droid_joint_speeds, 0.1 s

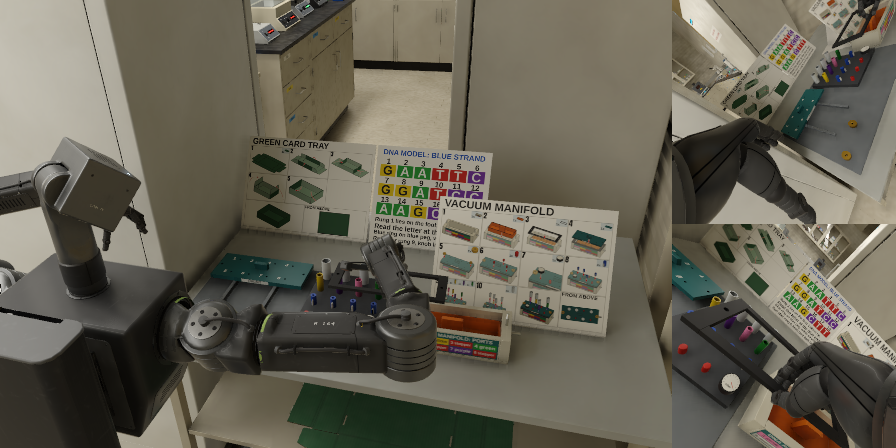R joints 117 85 -122 113 69 -49 35, 500 -392 953, 5 1 -100, 100 2 5, 5, tips 12 30 104, 19 48 105, 6 49 106, -8 34 52, -16 29 51. L joints 136 75 -114 137 90 -66 40, 399 206 1073, 0 0 -100, -91 42 0, 81, tips 13 10 103, 18 -89 104, 3 -90 105, -11 -90 102, -24 -88 86. Torso joints 683. Base. Camera -577 -648 1780, 82 28 -50, 30 -95 -4

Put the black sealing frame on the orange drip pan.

[-0.05, 0.26, 0.13, -0.42, 0.38, 0.14, -0.86, 1.00, 0.000, 0.000, 0.000, 0.000, 0.000, 0.000, 0.000, 0.000, 0.000, 0.000, 0.000, 0.000, 0.000, 0.000, 0.000, 0.00, 0.00, 0.00, 0.00, 0.00, 0.00, 0.00, 0.00, 0.000, 0.000, 0.000, 0.000, 0.000, 0.000, 0.000, 0.000, 0.000, 0.000, 0.000, 0.000, 0.000, 0.000, 0.000, 0.000, 0.000, 0.000, 0.00]
